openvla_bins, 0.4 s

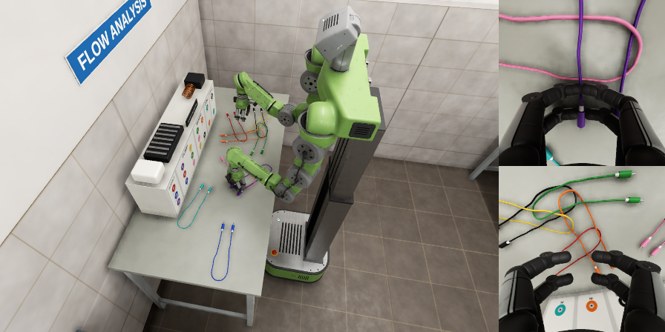R -39 -291 1697, 0 63 78, -32 73 -60, 26, tips 18 -21 130, 18 21 130, -18 21 130, -18 -21 130. L -73 104 1564, -1 62 78, 67 58 -46, 0, tips 19 4 135, 18 -7 135, -18 -11 128, -18 11 128. Base. Camera 1284, 0 -63 -78

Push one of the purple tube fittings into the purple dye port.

128 128 128 128 128 128 54 128 128 128 128 128 128 128 128 128 128 128 128 128 128 128 128 128 128 103 127 149 126 128 116 132 128 129 128 128 128 128 128 128 128
